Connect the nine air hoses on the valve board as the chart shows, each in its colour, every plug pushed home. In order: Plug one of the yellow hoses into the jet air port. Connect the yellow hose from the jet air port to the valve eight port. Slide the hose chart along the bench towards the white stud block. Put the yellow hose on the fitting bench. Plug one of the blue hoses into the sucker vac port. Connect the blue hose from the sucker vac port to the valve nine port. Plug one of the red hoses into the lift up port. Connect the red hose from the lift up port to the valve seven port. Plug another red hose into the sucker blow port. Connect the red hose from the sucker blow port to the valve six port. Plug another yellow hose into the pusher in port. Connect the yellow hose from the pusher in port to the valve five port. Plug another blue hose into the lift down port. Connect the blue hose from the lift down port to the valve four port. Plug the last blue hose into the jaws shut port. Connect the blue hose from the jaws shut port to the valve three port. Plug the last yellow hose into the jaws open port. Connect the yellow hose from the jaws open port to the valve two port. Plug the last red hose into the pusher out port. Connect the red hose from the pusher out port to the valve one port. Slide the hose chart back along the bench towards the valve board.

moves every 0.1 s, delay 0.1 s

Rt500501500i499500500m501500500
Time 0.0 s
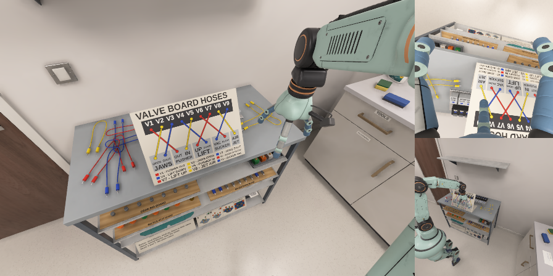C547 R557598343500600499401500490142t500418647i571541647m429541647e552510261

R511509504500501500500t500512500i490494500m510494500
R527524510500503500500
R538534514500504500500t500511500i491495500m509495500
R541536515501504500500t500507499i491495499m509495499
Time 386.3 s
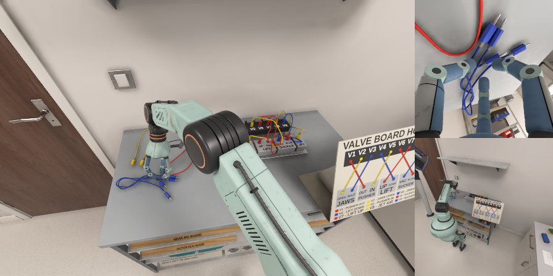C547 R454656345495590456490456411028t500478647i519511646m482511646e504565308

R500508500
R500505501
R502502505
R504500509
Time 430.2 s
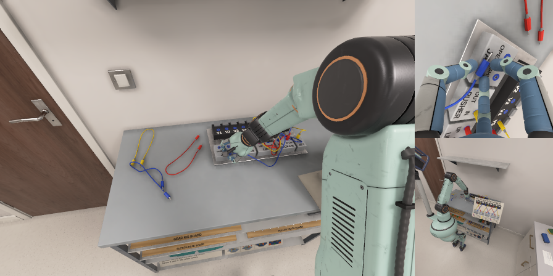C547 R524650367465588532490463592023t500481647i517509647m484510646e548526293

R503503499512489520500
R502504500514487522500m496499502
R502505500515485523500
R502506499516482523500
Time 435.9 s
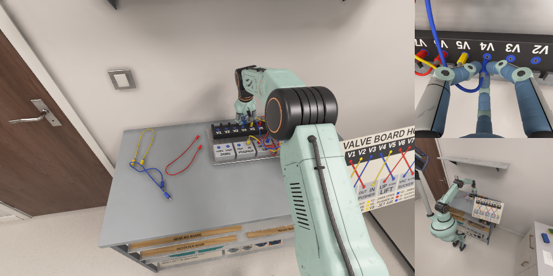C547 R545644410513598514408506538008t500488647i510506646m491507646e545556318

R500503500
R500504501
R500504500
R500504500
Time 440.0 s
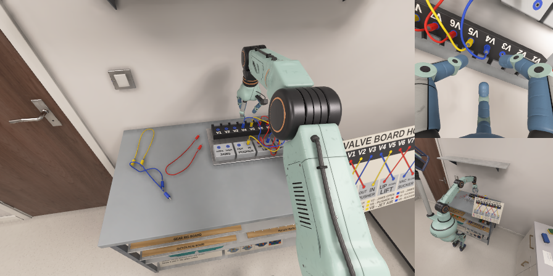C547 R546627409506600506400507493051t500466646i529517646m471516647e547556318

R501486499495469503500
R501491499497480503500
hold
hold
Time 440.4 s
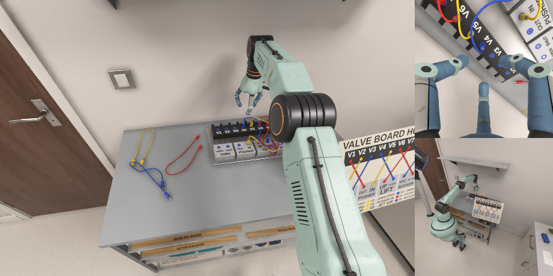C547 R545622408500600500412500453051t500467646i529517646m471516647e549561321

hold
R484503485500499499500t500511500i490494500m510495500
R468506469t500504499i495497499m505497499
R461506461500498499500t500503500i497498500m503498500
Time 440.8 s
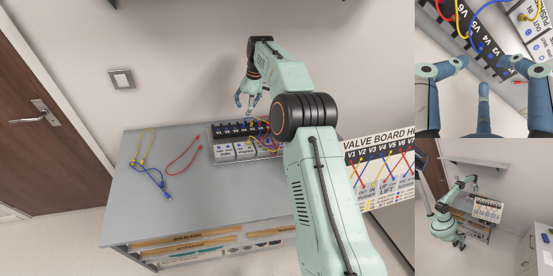C547 R543623406500600500412500452047t500468647i527516646m473516647e547557318

R462507462t500505500i496497500m504497500
R463508463499497500500t500504501i497498501
R464507463499497500500t500504500m504498500
R463507463499497500500t500504499i495497498m505497498
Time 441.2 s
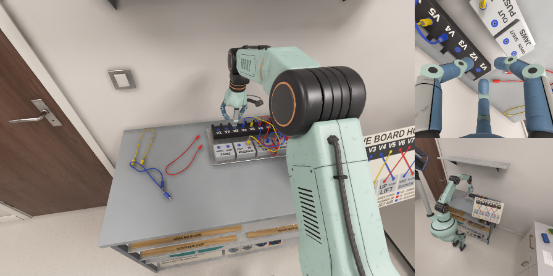C547 R527626389501600500414501449033t500476647i521512647m479512647e541540306

R463507463499497500500t500510496i487493494m513493494
R462508463500497500500t500503499i496498498m504498498
R463508463500496500500t500505498i493496497m507496497
R463507463499496500500t500495502i506504503m493504503
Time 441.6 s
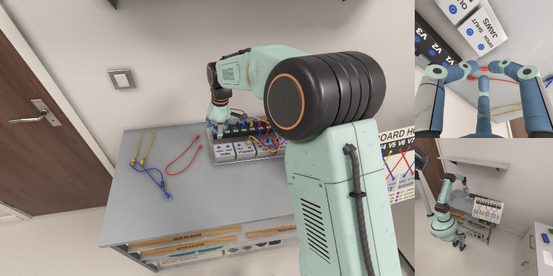C547 R510629373502600500416502445015t500483644i513507643m488507643e535532297

R462507462499496500500t500496502m494504503
R462508463500497500500
R463507463500496501500
R464507463499496501500
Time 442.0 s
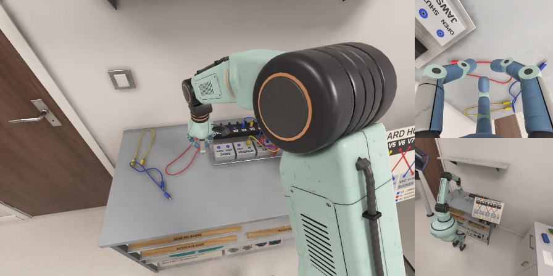C547 R494632357502600501419502441026t500479646i518511646m482510646e529527290

R463508463499496501500
R463511464500496501500
R465515464500496501500
R467522466499496501500
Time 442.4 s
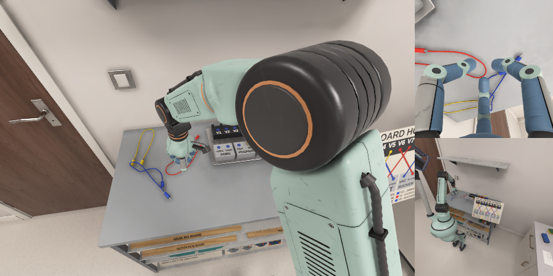C547 R478636341502600501423502436027t500478647i518511646m481511646e523525284

R468528469499496501500
R472534473500495501500
R477536477500495501500
R487524486
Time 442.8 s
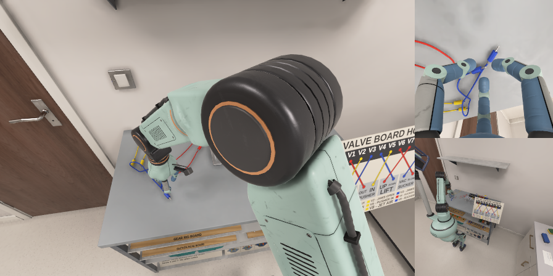C547 R464648328501600501428501431027t500478647i518511646m481511646e514529283

hold
R500500500
hold
R500502500t500501500
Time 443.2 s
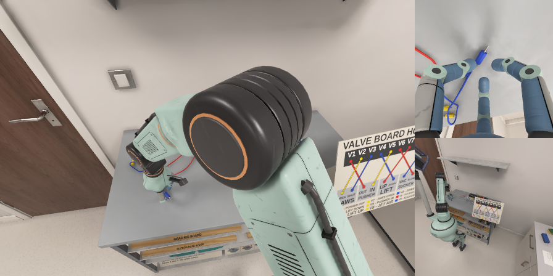C547 R461654324500600501429501429027t500478647i518511646m481511646e510531284

R501509501499500501500t500504498i496497498m505497498
R503517501t500501500i501500500m499500500
R503519501t500505499i494496498m506496498
R501516500t500508497i490494495m510494495
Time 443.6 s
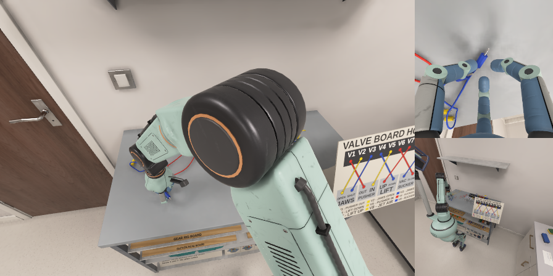C547 R461658324499600500429499429023t500481645i517510645m484510645e510533285

R500511500t500511495i486492493m514492493
R500506500t500496501i504502502m496502502
Rt500493503i509503505m491504505
Ri512504506m488504506
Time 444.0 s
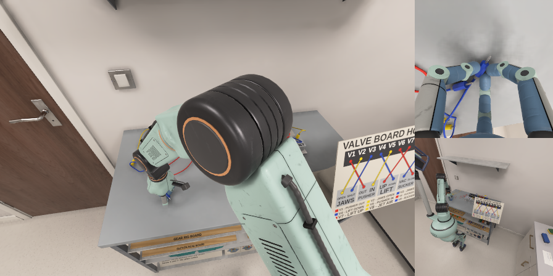C547 R462662325499600500429499429010t500485644i509507642m491507642e508535287

Rt500494503i509503504m491503504
Rm494502502
Rt500502501i499499501m502498501
Rt500504500i496498500m504498500
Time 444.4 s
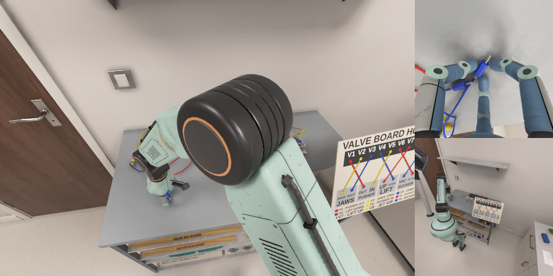C547 R462662325499600500429499429024t500480647i517509647m482510647e508535287

Rt500505500m505497500
Rt500506499i495497499m506497499
Rt500501499i498499499m502499499
Rt500507497i491495495m509494495
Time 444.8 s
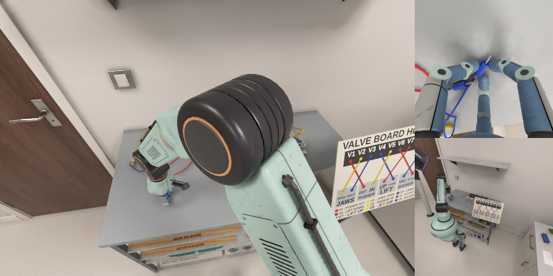C547 R462662325499600500429499429018t500483647i515509647m486508647e508535287

Rt500513493i484490490m516490490
Rt500517492i480488488m519488488
Rt500517491i485488490m513490491
Rt500516492i488490492m512491491
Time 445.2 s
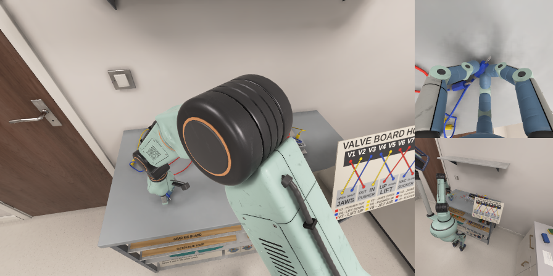C547 R462662325499600500429500429006t500484646i506507643m494506643e508535287

hold
hold
hold
R500496500
R500487500500502500500
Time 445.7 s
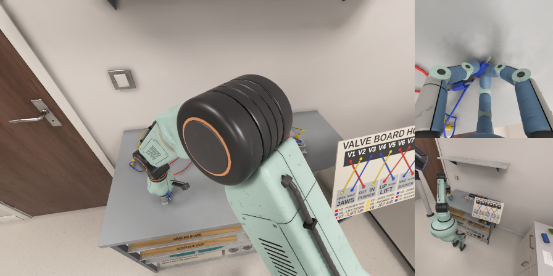C547 R462662325500600500429500429006t500484646i506507643m494506643e508535287

R502470500500513500500
R506457501500525501500
R517456505500531501500
R528464508500532501500
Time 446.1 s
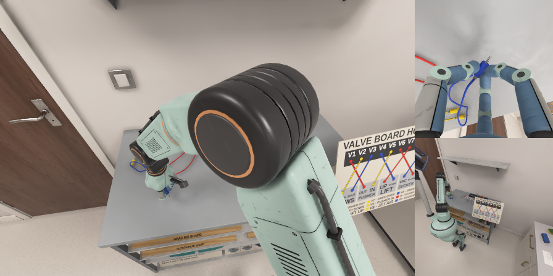C547 R463650325499600501417499444006t500485646i506507643m494506643e513529283

R538477511501533501500
R545488513501533500500
R547496515500532500500
R547499516500532501500
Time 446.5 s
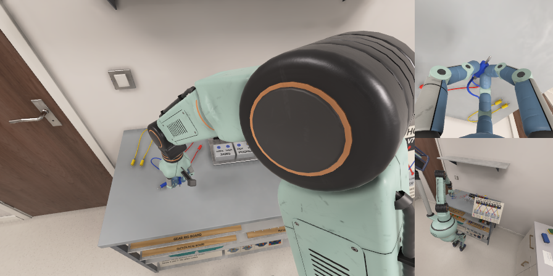C547 R478640329498600503401498490006t500485646i506507643m494506643e525521278

R546500518501532501500
R545500521501532500500
R543500526501532500500
R539500530501531501500
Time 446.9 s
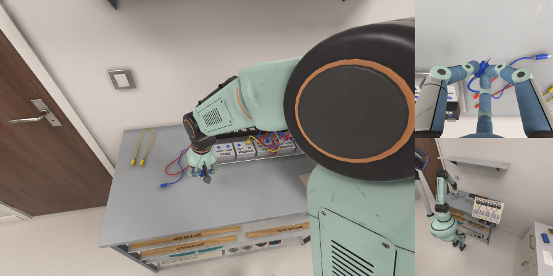C547 R498639337498600504407497538006t500485646i506507643m494506643e534519279

R536499535502532501500
R533500537502532501500
R529504539502532501500
R525511539502532501500
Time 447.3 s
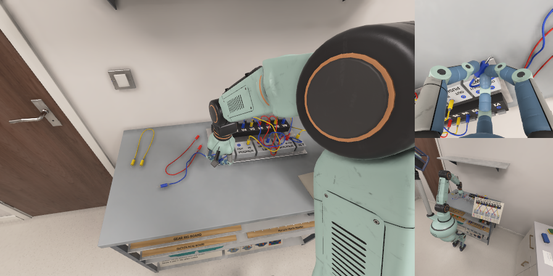C547 R514639352499600507436494576006t500485646i506507643m494506643e538521284

R518523535502532501500
R511532528502529502500
R505523516502518501500
R501508505501506500500
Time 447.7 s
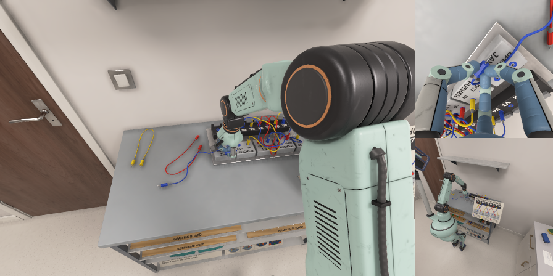C547 R523648366500600509477492597006t500485646i506507643m494506643e539530296

R499500499501501500500
R499500499
hold
Ri489490492
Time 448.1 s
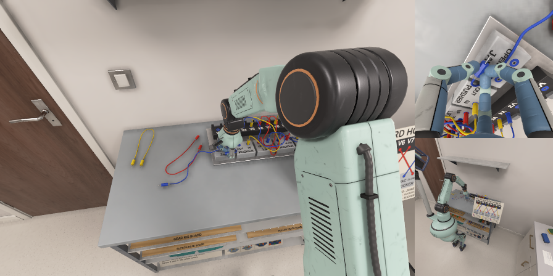C547 R523650368501600510483491598006t500485646i506507643m494506643e539531297

R500501501t500511495i494493495m507493495
R500502502501500501500t500503498i503498500m497499500
R500502502t500497500i510502503m490503503
R500502500501500502500t500497501i511503504m489503504
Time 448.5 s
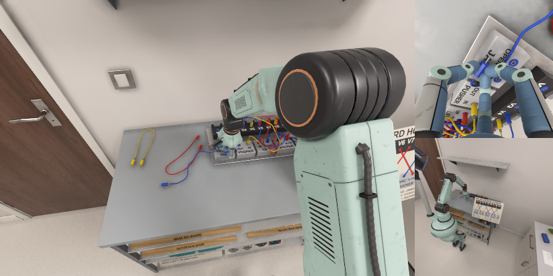C547 R523650368500599510483490598007t500484646i506507643m493507643e539531298

R500502499506498509500t500497501i512503504m489503504
R502500498512497517500i509502503m492502503
R504500497513497519500i504501501
R505501497511496517500i499500500m494503502
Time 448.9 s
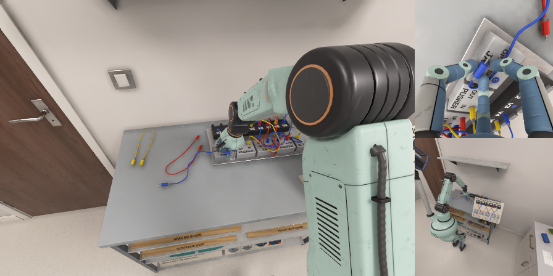C547 R522650368487597519483479596023t500480647i518510647m484509646e542528295

R504502498510495515500t500501499
R504503499510494516500
R504503499511493519500t500501500m495501502
R504503500512491521500m495500502
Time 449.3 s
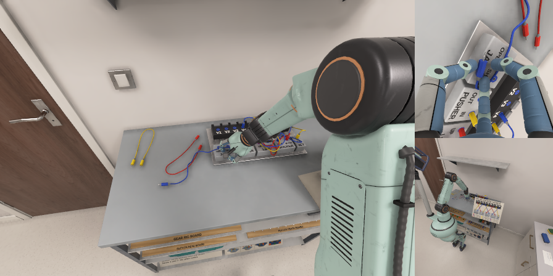C547 R524650367463587532484461591024t500481646i518510647m484511646e549527294

R504504500514488523500m495498502
R504505499514486524500
R504505499514485524500
R504505499515483523500m496496501
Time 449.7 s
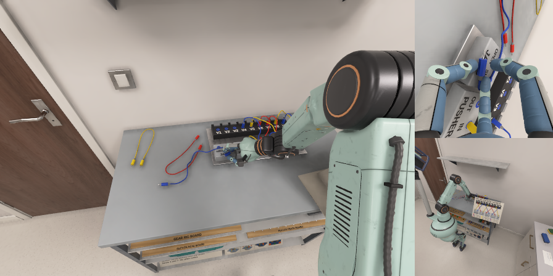C547 R524651367433564538487440579024t500481647i517510647m483512647e559534302

R503506498515481522500
R502507498513480520500
R502505498508486513500m498496500
Rm498495500
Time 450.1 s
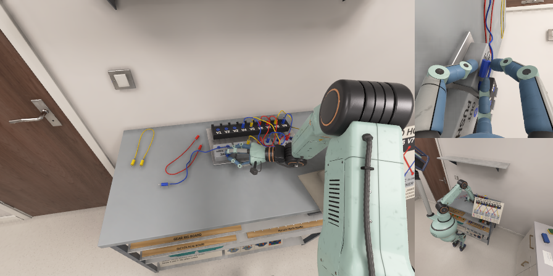C547 R525652366409532527490421561024t500481647i517510647m482512648e569552314

R498502499501499502500
Ri499499499m499493499
hold
hold
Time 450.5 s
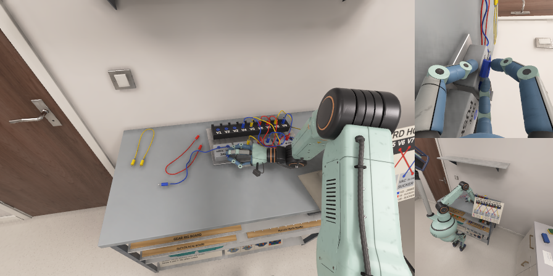C547 R525652366407527524491419557024t500481647i517510647m482512648e571556316

R499501498t500505500m504492499
R499501497m505495499
R499502497t500506500m505495499
Rt500506500m505495499
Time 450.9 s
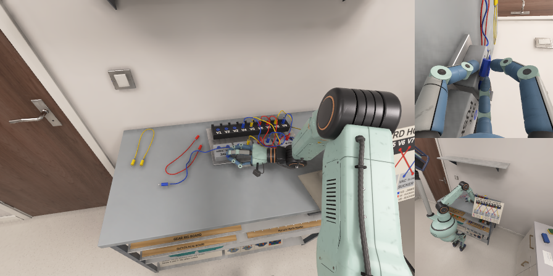C547 R525652365407527524491419557020t500485647i517510646m484511647e571556316

Rt500501499m505495499
Rt500500499
Rt500505498i497498499m503495498
Rt500510496i492495496m506493495
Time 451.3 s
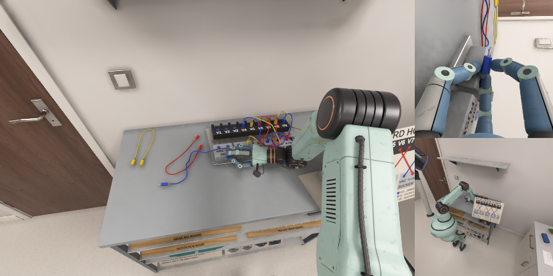C547 R525652365407527524491419558016t500486647i517510646m489510647e571556316

R500500500t500513494i487492493m511490492
Rt500513494i487492493m511490492
R500500500
Rt500507497i494496497m505494497
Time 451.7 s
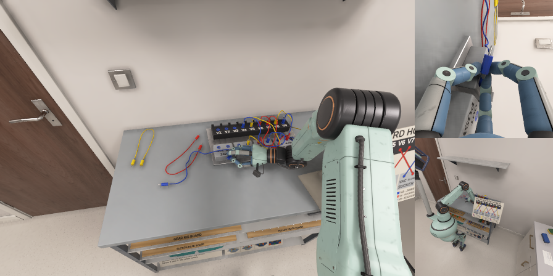C547 R525652365406527523491419558000t500493644i509506643m496505642e571556316

Ri494497497
Rt500499502i504502504m495500504
Rt500501502i502501504m497499504
Rm498498503
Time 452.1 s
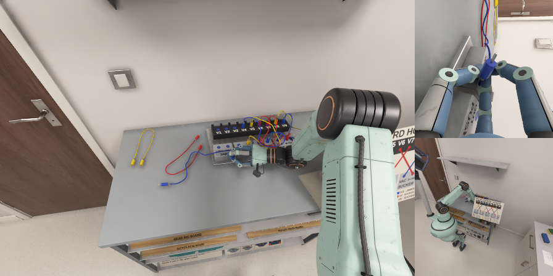C547 R525652365406527523491419558000t500494645i509505643m496505643e571556316

Rt500499500i498499501m500497502
Ri496498500m502496500
Ri495498500m503495500
Ri495498500m504495500
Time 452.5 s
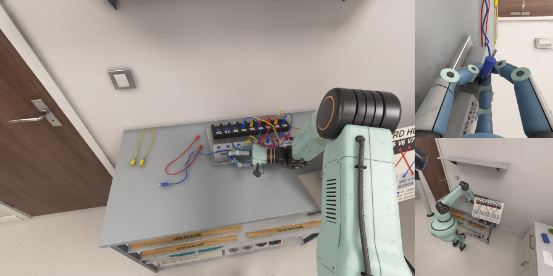C547 R525652365406527523491419558002t500492647i510506647m495506647e571556316

Ri494497500
Ri493497499m504495499
Ri492496498
Rt500502499i493497497m505495497
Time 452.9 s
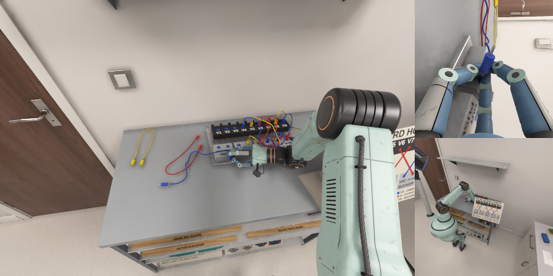C547 R525652365406527523491419558001t500491647i509504649m496505649e571556316

Rt500507497i488494493m511491493
R500499498496497498500t500511495i483491489m516489489
R499494493488492493500t500512494i481491488m518488487
R499490489481487488500
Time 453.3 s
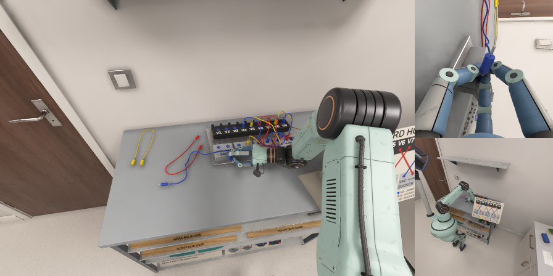C547 R525652364406528521489420559000t500493646i507502649m496503649e571555316

R498490488479485483500t500509495i483492489m516490489
R498494488480485479500i482492489m517490489
R498497488482487476500t500510494i482492488m518489488
R498499487484488473500
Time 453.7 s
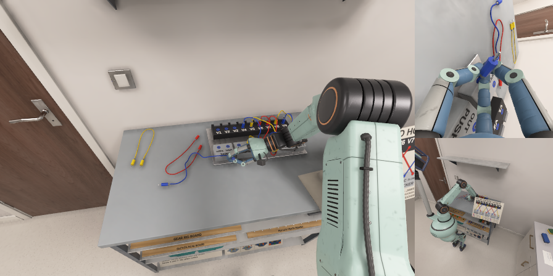C547 R525649358414551492460445574000t500493646i507502648m496503649e565548312

R497502485488490471500
R496505485493491469500
R496507485498493468500
R495510485504495468500
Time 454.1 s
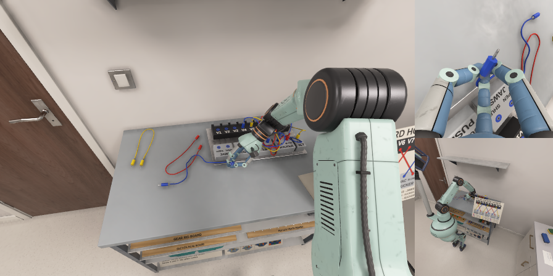C547 R525651351445577469434482573000t500493646i507502648m496503649e555541308

R495514486511496470500
R495516487517496473500
R496519488522497477500
R496516491522498484500
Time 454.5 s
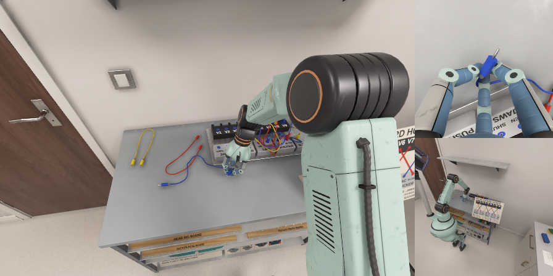C547 R524657346485597479426503568000t500493646i507502648m496503649e543533300

R497508495513499492500
hold
Rt500509496i484493490m516490489
Rt500510495i483492489m517489488
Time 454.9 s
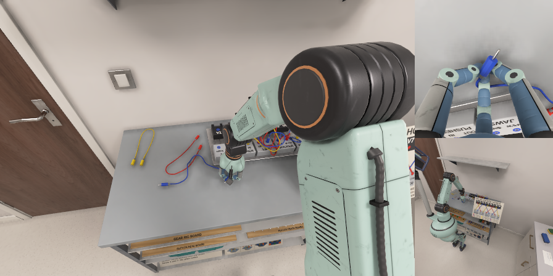C547 R524661344500600500425500567000t500493646i507502648m496503649e538528295

Rt500509495i484493490m515490489
Rt500499498i495500495m503497494
Rt500485500i510508498m487507498
Rt500479501i517512499m479511499
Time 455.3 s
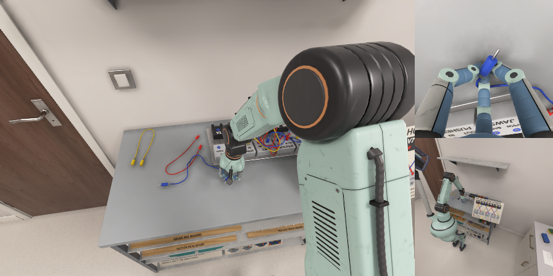C547 R524661344500600499425501567000t500492646i507502648m496503648e538528295

Ri517512500
hold
Rm494504500
hold
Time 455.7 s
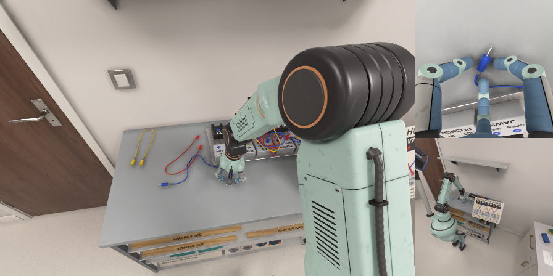C547 R524661344500600499425501567038t500472647i523513646m477513647e538529295

hold
hold
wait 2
R500499500
R500497500
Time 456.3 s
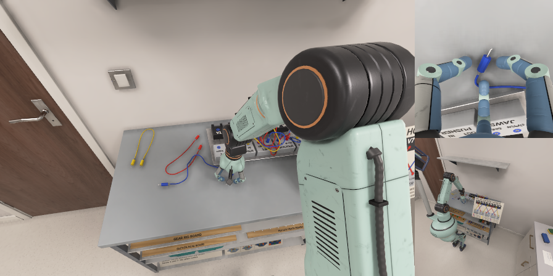C547 R524661344500600499425501567042t500471647i525515646m475515647e538529295

R500493500
R500488500
R500480500
R500475500
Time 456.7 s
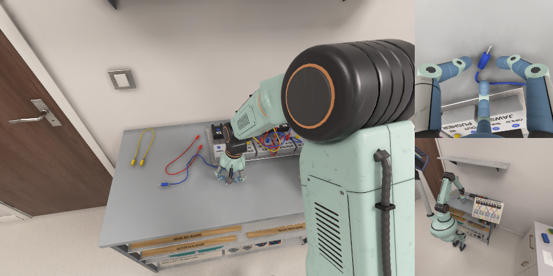C547 R524658344500600499425501567042t500471647i525515646m475515647e539527293

R500483500
hold
R500500500
hold
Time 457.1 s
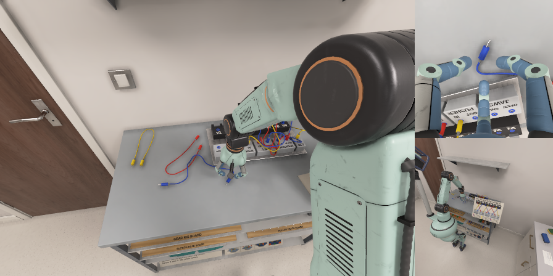C547 R524652344500600499425501567042t500471647i525515646m475515647e540524289

R499500499500499500500t500506500i496498501m505497500
R497504496500494500500
R495507494500490500500t500506500i496497500
R496505496500493500500t500502499m502499499
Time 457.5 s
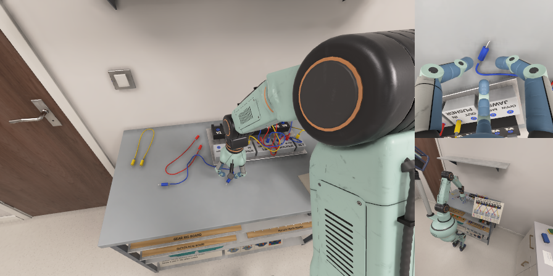C547 R523652343500600499423501564036t500475647i523514647m478513647e540524289

Rt500506498i493496497m507496497
R500500500500499500500t500501500i498499500m502499500
hold
hold
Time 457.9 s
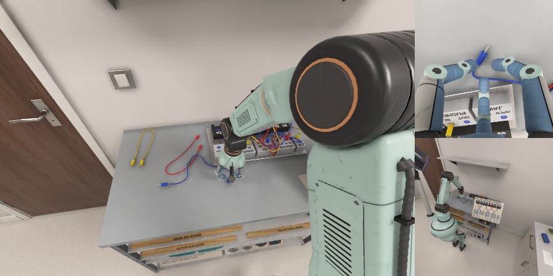C547 R522653342500600499419501558024t500480646i518510646m483510645e539524289

R500510499501500501500t500501500i500499500
R500519499t500501500i499499500m501499500
R501521500
R500517500
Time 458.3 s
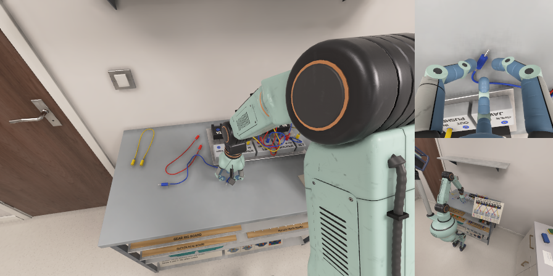C547 R522657342499600500419500558026t500480647i519511647m481511647e539526291

R500511500i499500500
R500505500
Rt500499500
hold
